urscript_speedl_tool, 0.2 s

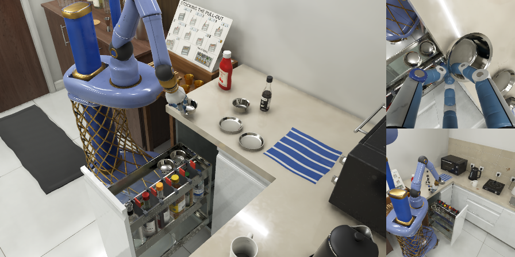R -46 939 1251, 26 93 26, 94 -18 -29, 0, tips 0 -7 145, 8 5 147, -5 1 146. Base. Camera 1480, 0 65 76, 100 -1 0

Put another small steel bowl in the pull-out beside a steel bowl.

speedl(in_tool([-0.197, -0.126, -0.056, 0.00, 0.00, 0.00]), a=5)
rq_move(255)
set_thumb([0.000, 0.000, 0.000])
set_index([0.000, 0.000, 0.000])
set_middle([-0.005, 0.007, 0.002])
set_base([0.000, 0.000, 0.00])
